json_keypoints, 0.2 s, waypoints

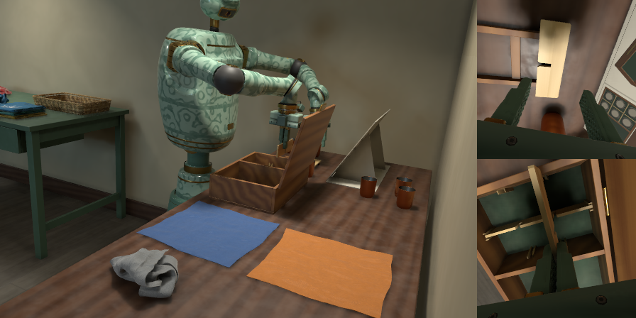R 428 -141 160, -1 -1 -100, 100 -10 -1, 4. L 475 189 107, 9 -11 -99, 99 -13 10, 61. Base. Camera 846 -1551 516, -37 89 -28, 91 40 7
{"right": {"points": [429.3, -140.3, 279.9, 416.6, -139.9, 160.0, 440.2, -142.2, 159.8]}, "left": {"points": [464.1, 202.7, 225.6, 514.5, 184.1, 110.9, 434.7, 194.6, 102.7]}, "base": [0.0, 0.0, 0.000]}

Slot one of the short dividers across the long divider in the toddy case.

{"right": {"points": [429.4, -141.1, 263.4, 418.4, -141.5, 143.5, 438.4, -142.4, 143.3]}, "left": {"points": [469.9, 204.2, 222.3, 513.8, 197.1, 103.7, 433.1, 202.3, 101.1]}}
